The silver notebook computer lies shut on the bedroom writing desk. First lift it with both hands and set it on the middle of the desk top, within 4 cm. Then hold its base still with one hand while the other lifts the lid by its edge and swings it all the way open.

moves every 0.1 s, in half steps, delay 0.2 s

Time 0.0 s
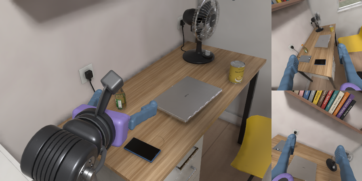C534 R576542447427514567564480574100e672592418 L493572354531529591594507466100e446620267

hold
R500504500e500504500 L500504500
R500516500e500516500 L500516500e500516500
R500532500e498534502 L500532500e500532500
R500546500e487556514 L500546500e501544496
R500552500e477570522 L500550500e501548494
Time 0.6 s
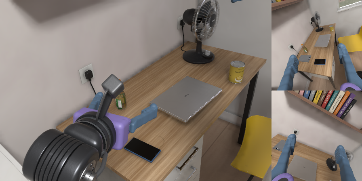C534 R576545447427514567564480574100e672594418 L493574354531529591594507466100e446622267

R500548500e485558513 L500548500e500546498
R502544500e495548503 L500544500e500544500
R502544500e500546500 L500544500e500544500
R500542502e505538495 L500540502e500542502
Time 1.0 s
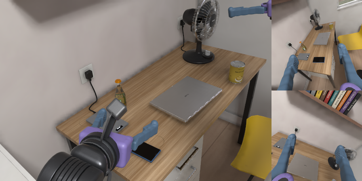C534 R577557447427514567564480574100e668610422 L493587354530529591594507466100e447635266

R500538500e507532493 L500538500e500538502
R500530498e525512478 L500530498e497532506
R500516500e527494475 L500516500e497518507
L500502500
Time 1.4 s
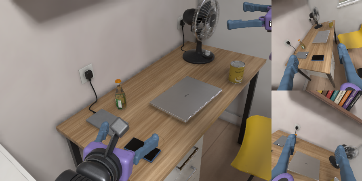C534 R576566447427514567564480574100e670617420 L493595354530529591594507466100e446644267

hold
hold
hold
hold
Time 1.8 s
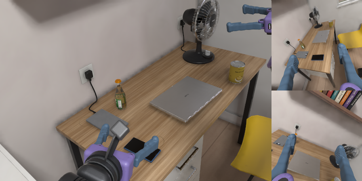C534 R577566447427514567564480574100e672616418 L493595354531529591594507466100e446644268

R500502502
R499504514496500501500
R498508532491500502500
R496514552487500502500
R496522573483500503500e488514512
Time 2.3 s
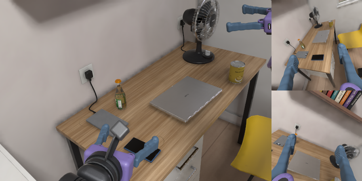C534 R576566448427515567564481574100e671616418 L493595354530529591594507466100e446644267

R495534591479500504500e478526520
R489552608475502503500e475524522 Le500500500
R489568618473504503500e475522524
R487584628473504503500e471526523
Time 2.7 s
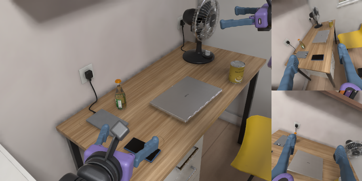C534 R575573467426523564564494576100e667620422 L493595354530529591594507466100e446644267

R488606634472506499500e469524523
R489624632472508497500e467520522
R490638626475510493500e465516522
R493652619478512490500e461516523
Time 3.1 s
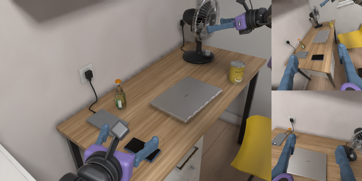C534 R572590492428535560566509575100e662625426 L493595354530529591594507466100e446644267

R500658606480512486500e462518519
R508656593483512484500e462514517
R517648581487514481500e462510517
R524636568490512480500e462510515
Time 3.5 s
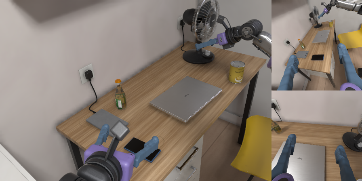C534 R570623518435551557572516567100e653629431 L493595354530529591594507466100e446644267

R528620554494510478500e467504514
R532600545496510479500e472502509
R534578535498510481500e474504509
R530560526499508485500e480504506
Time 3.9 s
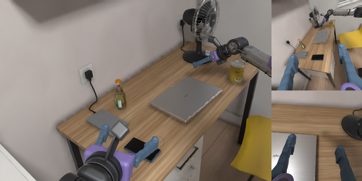C534 R575654533449564557579510560100e645631434 L493595354530529591594507466100e446644267

R523540519500504488500e485500505
R516524513502502492500e491498502
R507510505501502496500
hold
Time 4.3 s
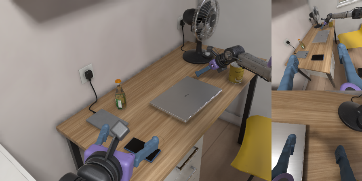C534 R581668540460570559583501556100e640631436 L493595354530529591594507466100e446644267

hold
hold
R500500500500500500460
R498504500500500500460
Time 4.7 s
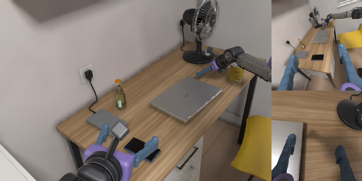C534 R582669540461571559584500555100e639631436 L493595354530529591594507466100e446644267

R498510498500500500460
R496518497500500500460
R496526497500500500460
R494532497500500502460
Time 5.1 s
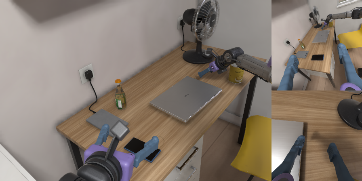C534 R582671540461571559584500555060e639632436 L493595354530529591594507466100e446644267

R493534495500500502460
R491530492500500500467
R492524490
R490514490
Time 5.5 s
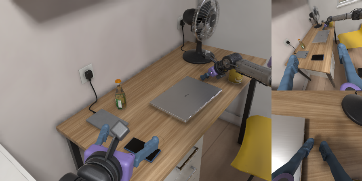C534 R580677539461571559584500555011e639634436 L493595354530529591594507466100e446644267

R488508489
R488504488
R483502482
R476502477
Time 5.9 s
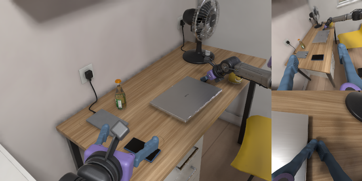C534 R579680537461570560584500554000e640635435 L493595354530529591594507466100e446644267

R470502474
R465504471
R461504468
R455504459
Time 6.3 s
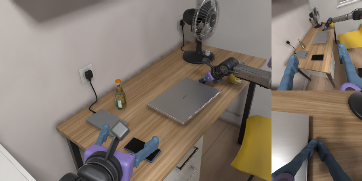C534 R575680533461570560584500554000e642634435 L493595354530529591594507466100e446644267

R450504454
R446504451
R446504453
R453504458
